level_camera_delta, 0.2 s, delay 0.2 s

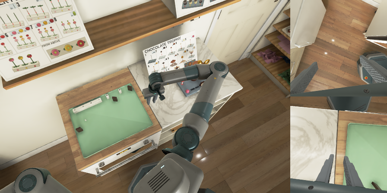R 23 1081 512, -9 100 -3, -93 -9 -37, 30. L -661 992 -233, 0 100 0, 52 0 85, 128. Base. Camera 2063, -1 89 46, 100 2 0

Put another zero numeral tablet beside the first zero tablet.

R420504470506461492500 L500500500500500500500 B500500500
